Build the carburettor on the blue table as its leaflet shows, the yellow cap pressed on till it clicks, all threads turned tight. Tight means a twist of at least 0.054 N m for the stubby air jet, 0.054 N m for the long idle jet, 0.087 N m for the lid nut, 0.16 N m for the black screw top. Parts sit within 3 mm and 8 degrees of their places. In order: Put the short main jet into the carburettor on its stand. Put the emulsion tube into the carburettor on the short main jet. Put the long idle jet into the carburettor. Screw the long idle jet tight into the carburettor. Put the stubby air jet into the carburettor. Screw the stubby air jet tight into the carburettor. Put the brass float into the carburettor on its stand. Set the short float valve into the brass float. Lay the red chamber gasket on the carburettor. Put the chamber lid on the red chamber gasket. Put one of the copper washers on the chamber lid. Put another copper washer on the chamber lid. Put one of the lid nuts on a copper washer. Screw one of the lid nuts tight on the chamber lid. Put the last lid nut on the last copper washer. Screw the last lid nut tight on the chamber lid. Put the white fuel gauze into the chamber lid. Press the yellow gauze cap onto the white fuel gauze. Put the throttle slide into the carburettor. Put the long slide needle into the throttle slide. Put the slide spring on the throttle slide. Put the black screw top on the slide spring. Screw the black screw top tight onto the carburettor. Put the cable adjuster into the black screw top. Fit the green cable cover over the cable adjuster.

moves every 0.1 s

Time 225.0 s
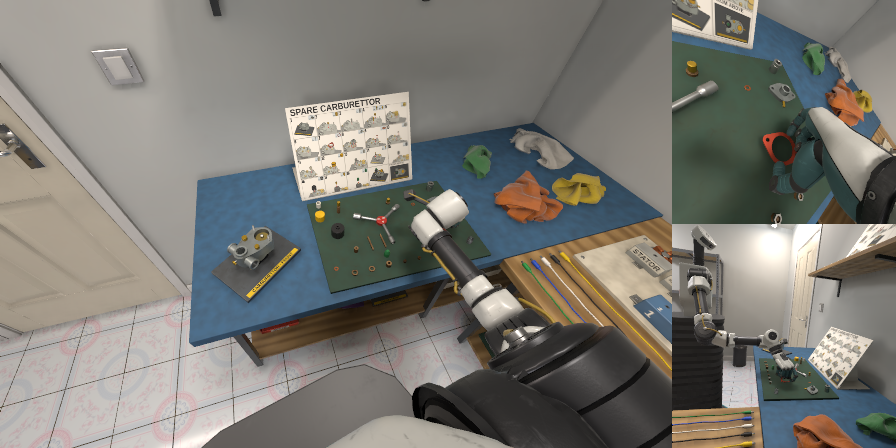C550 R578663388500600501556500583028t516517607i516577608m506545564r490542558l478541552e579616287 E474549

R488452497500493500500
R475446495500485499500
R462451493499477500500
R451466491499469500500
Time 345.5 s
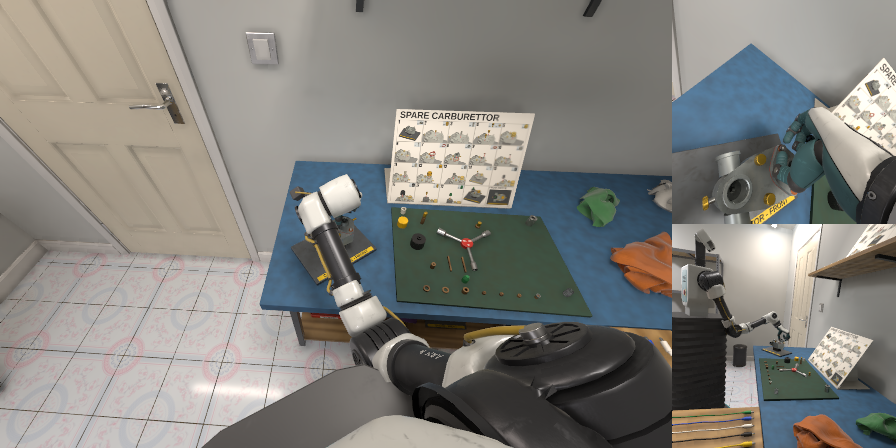C550 R505647384501600504513496599005t518532606i518562608m506543574r490540566l478539559e523625286 E474549

hold
hold
Rt500505500i501495500
hold
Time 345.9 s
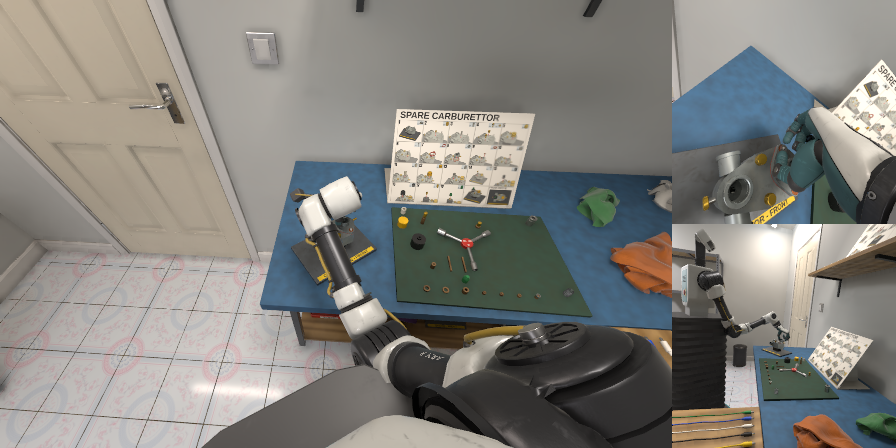C550 R505647384501600505513495599002t518534606i519560608m506543574r490540566l478539559e523625285 E474549

Ri500495500
hold
Rt500501498i501496498
Ri501496498m500500499r500501499l501500499
Rt500502498i501495498m500500498r500501498
hold
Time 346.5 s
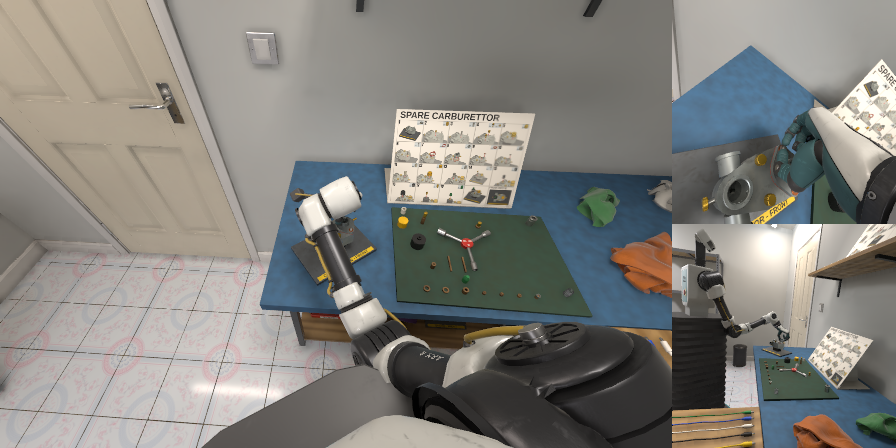C550 R505647385501600505513495599000t518535606i519557608m506543573r490541564l479539558e523625285 E474549

R500498498501502500500t500504499i501495498m500500498r500500498l500501498
R500498498501510500500t500505498i501494497m500500497r500500498
R500499498500519500500t500506498i501493497r500500498l500501498
R499499498500525500500t500506497i501493496
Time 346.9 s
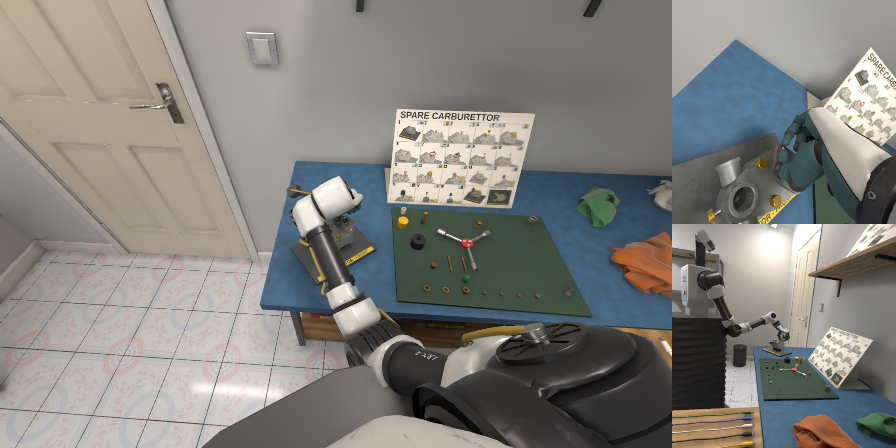C550 R505647385501600505530495595000t518535606i519556608m506543570r490541562l479540556e521624285 E474549

R500499497500528500500t501507497i501492496r500500499
R500499497500530500500t501508496
R499499497500530500500i501491496
R499499497500530499500t501509495i501491495
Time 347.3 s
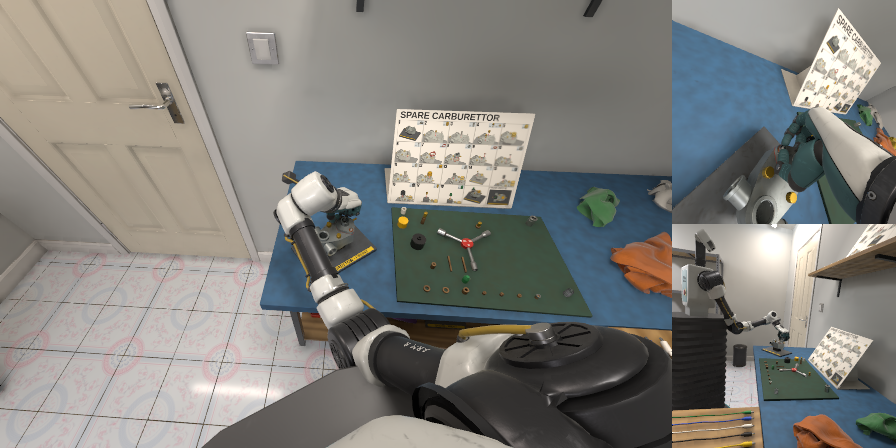C550 R506647384503600504566495575000t517536606i519556608m506543569r490541562l479540556e514620289 E474549

R499500497499530500500t502509495i501490494
R499500497499530500500t502510495m500501499
R499500497499530500500
R499499497500528500500t502511494i503488493r500501499l500500499
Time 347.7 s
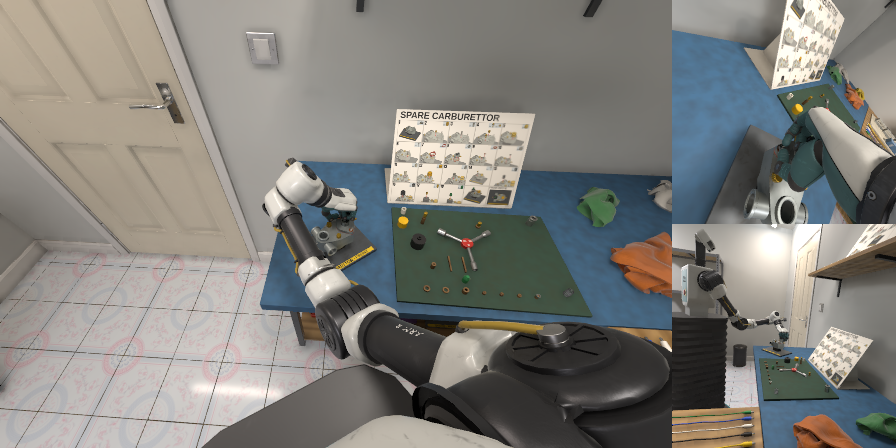C550 R506647384504600502591495541000t518536606i518557608m506544568r490541562l479540556e508614296 E474549

R499499498500524500500
R499499498500515500500
Rt501509495i502490494
Rt501503498i501496498
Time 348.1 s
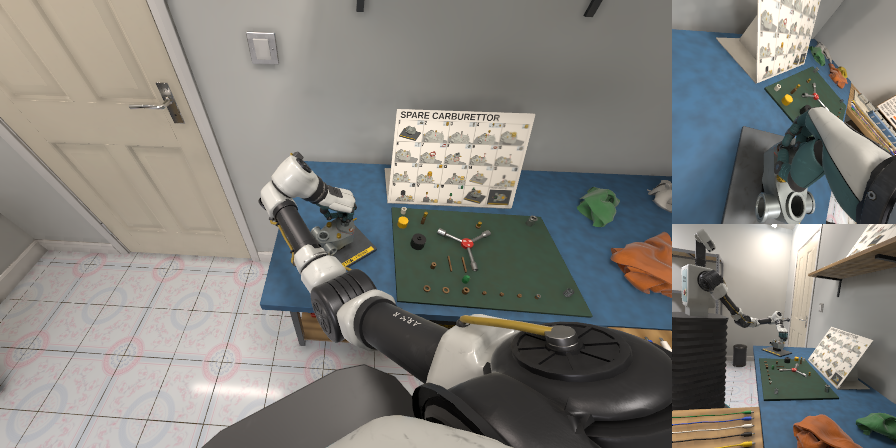C550 R506647383505600502597495524000t518536606i518556608m506544568r490542561l479540555e506609301 E474549

Rt500499500i500501500
Rt500496501i499503500
Rt500495502i499504500
R499499499500500500500t500497500
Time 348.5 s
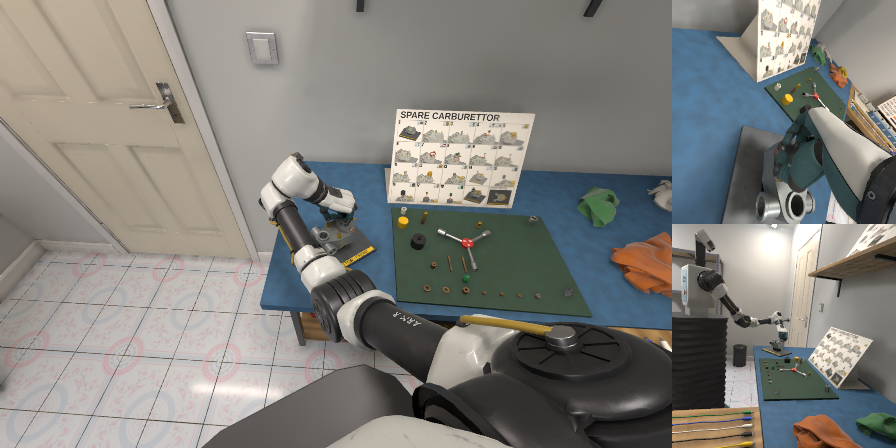C550 R505647383505600501597495525004t518532607i518560608m506544568r490542561l479540555e506609301 E474549

Ri499503500m500500502r500499502l500500501
Ri500502500r500500502l500500502
Rm500500502
Rm500500502r500500502l500500502
Rm500500502l500500502
Rm500500502r499500502
Rm500500502r499500502
Rm500500502l500499501
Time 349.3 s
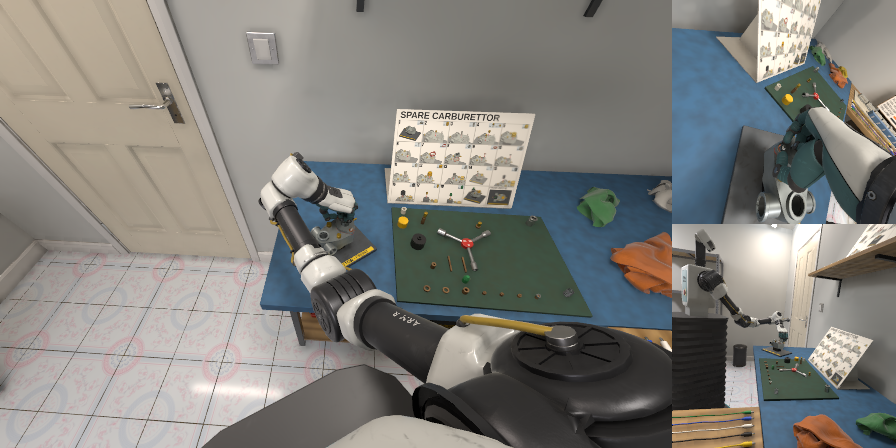C550 R505647384505600501597495525006t518532606i518562608m506544573r490541565l478540559e506609301 E474549

Rr500499501
Rm500500501l501499501
R500498499500493500500
R500498499500480500500
R500499499500469500500
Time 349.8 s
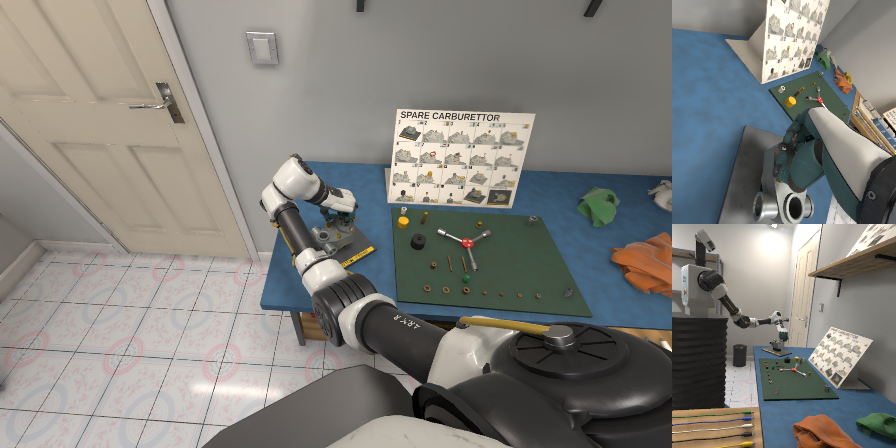C550 R505647384504600502593495536006t518532606i518562608m506544574r490540566l479539560e507611299 E474549

R501498499500465500500
R501498499501473500500
R500498499501486499500
R499499499
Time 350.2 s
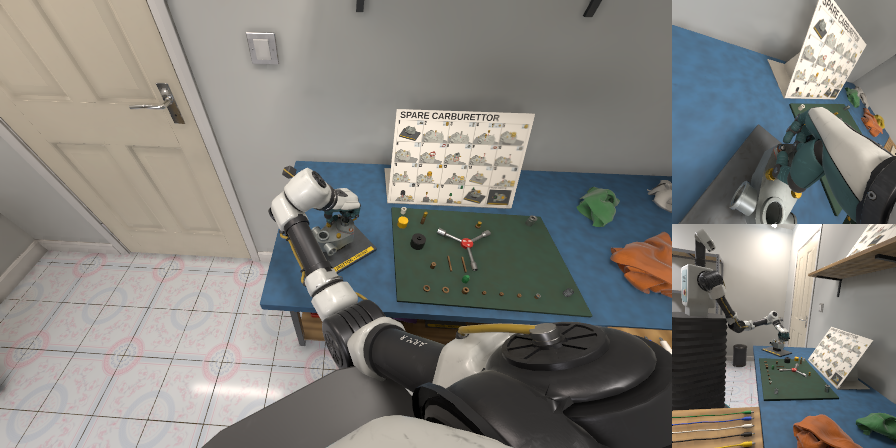C550 R506647384504600503574495567006t518532606i518562608m506544574r490540566l479539560e511618292 E474549

hold
hold
Rt500504501i500495500
hold
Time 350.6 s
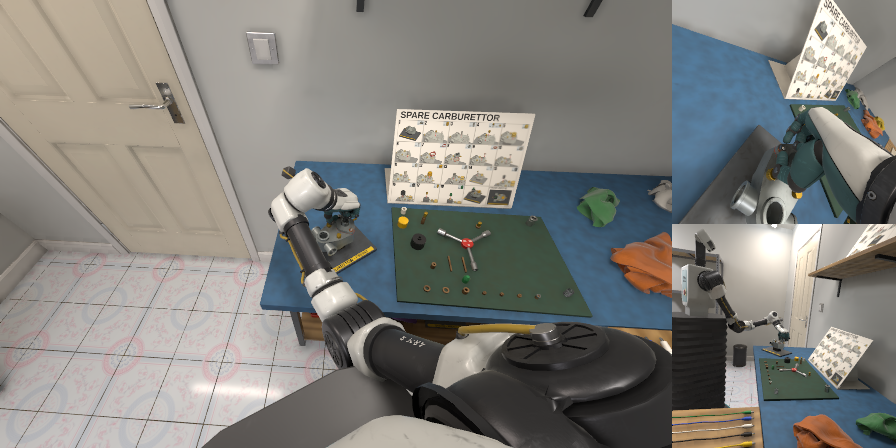C550 R506647384504600503574495567005t518533606i518561608m506544574r490540566l479539560e511618291 E474549

Ri501495500
Rt500499500i501494500
Rt500498499i500499499
Rt500502498i500496497m500500499r500500499l500500499
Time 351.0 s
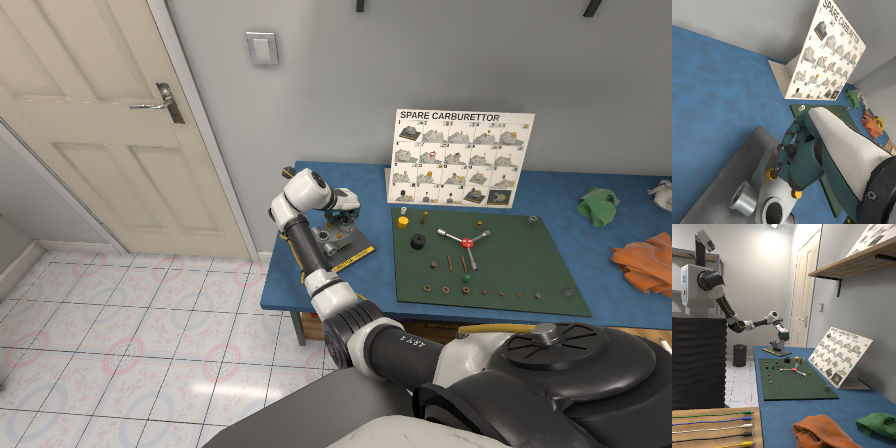C550 R506647384504600503574495567001t518534607i519557609m506544574r490540566l479539560e511618291 E474549

Rt501505497i501494496m500500498r500500498l500500498
hold
R499498499500505500500t500504499i501495499m500500498r500501498
R499499498500513500500i501495498l500501499
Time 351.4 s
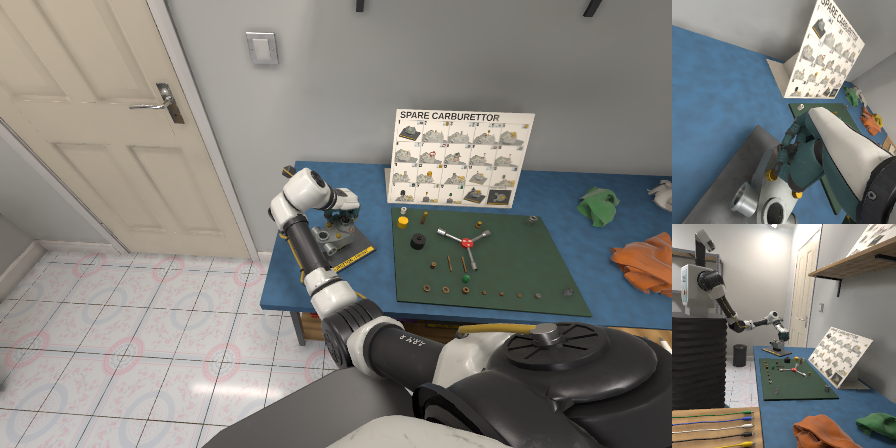C550 R506647384504600503577495563000t517535606i519556608m506544571r490541564l479539558e511618292 E474549

R499499498500521500500t500505498i501494497
R499499498500526500500t501506497m500500499r500500499
R499499498500528500500i501493496l501500499
R499499498500528500500t502506497m500500499r500500499
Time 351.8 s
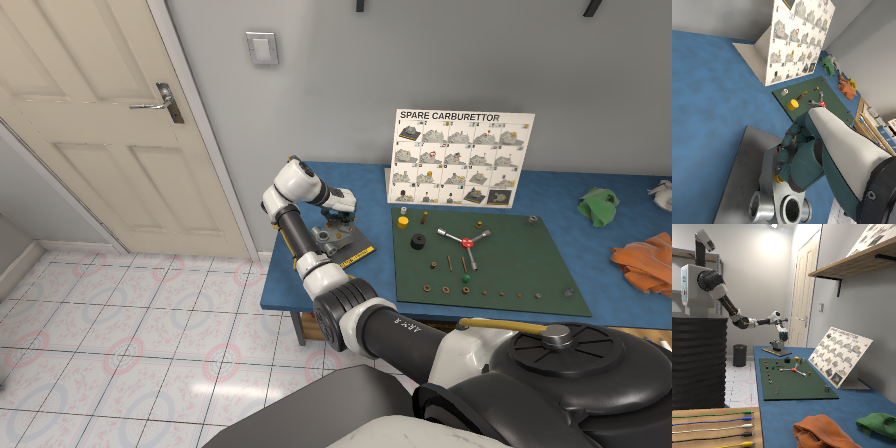C550 R506647384505600502595495532000t517535606i519556608m506544570r490541563l479540557e507612299 E474549

R499499498500528500500t502507497i502492496m500500499
R498499499500528500500
R498499499500527500500t503508496i502491495m500500499r500500499l500500499
R499499499500525500500
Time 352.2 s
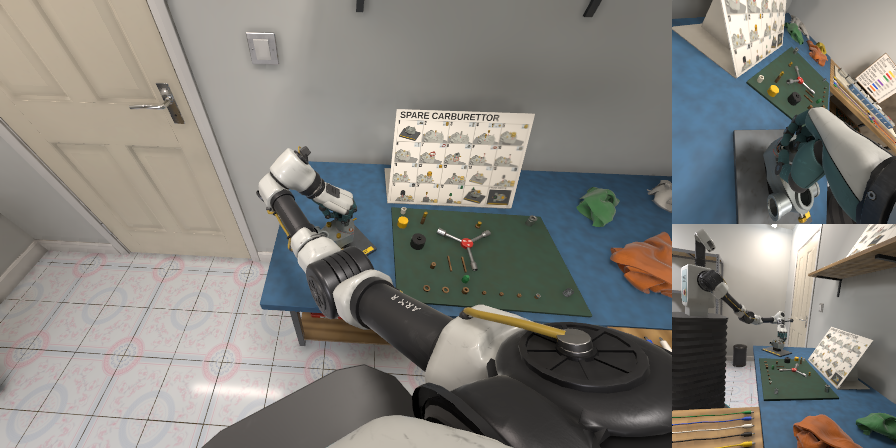C550 R505647384505600500600495494000t516535606i520556608m506544569r490541562l479540556e504602308 E474549

R499499499499519500500t503510495i500490494
R500499499499510501500i501489494m500500499
R500499499500503501500t502506497i501494497
Rt499500500i501500500m500500501
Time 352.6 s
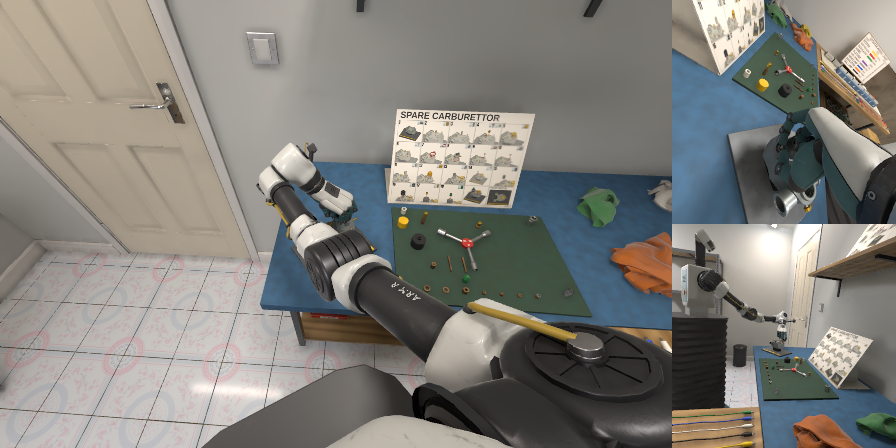C550 R505647383505600499598495481000t516535606i523556608m506544568r490541561l479540555e504596313 E474549

Rt499498500i497503500m500500501
Rt500495501i500505500
Ri500504500
R499498499t501498500i499504500r500500501l500500501
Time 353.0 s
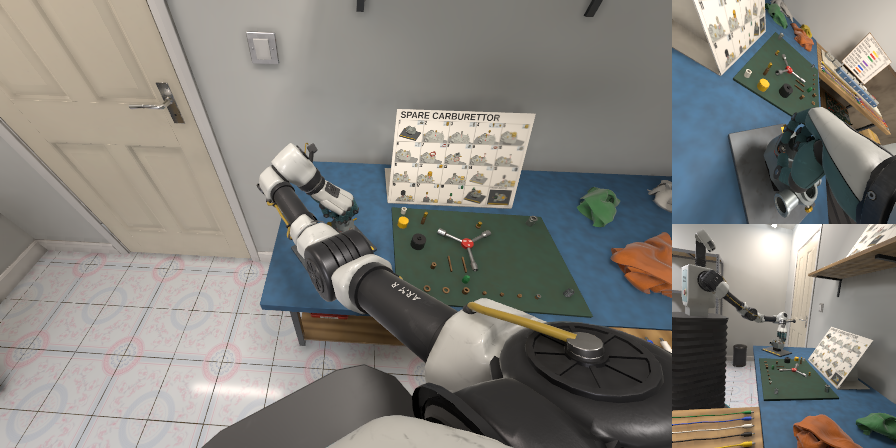C550 R505647383505600499598495481006t516530607i521560608m506544569r490541561l479540555e504596313 E474549

Rt501501500i498502500m500500502r500500502l500500502
Rm500500504
Rt501501500i498501500r500500502l500500502
Rr500500502
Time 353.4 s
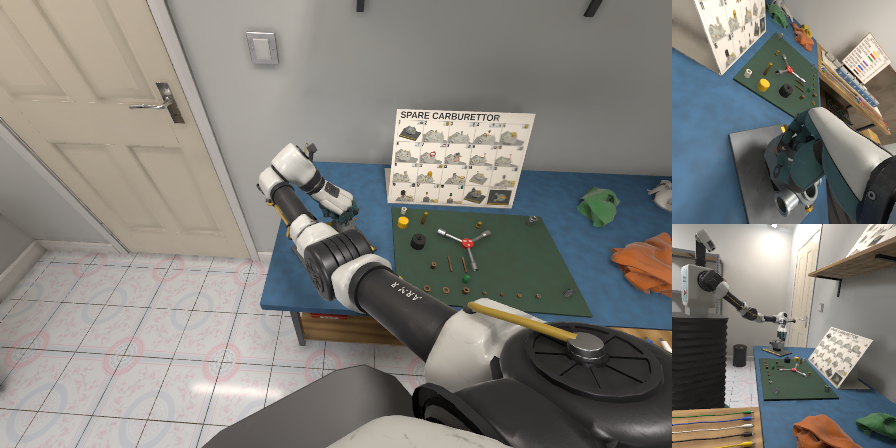C550 R505647383505600499598495481006t517532607i519562608m506544573r490541564l478540558e504596313 E474549

Rm500500501r500500502
Rm500500501l501500501
Rr500500501
hold
Rl500499501
R500498499500497500500
R500498499500484500500
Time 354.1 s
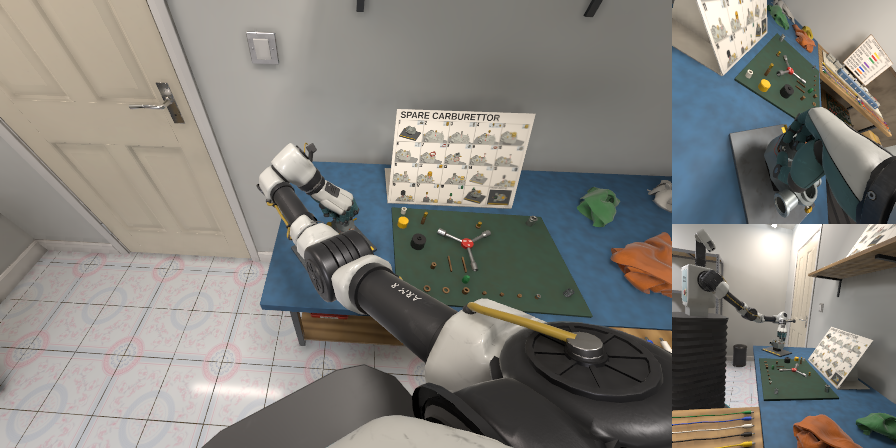C550 R505647383505600499599495485006t517532606i518562608m506544574r490541566l479539560e504596312 E474549

R500499499500469500500
R501499498500457500500
R501498499501452500500
R501498499501453499500
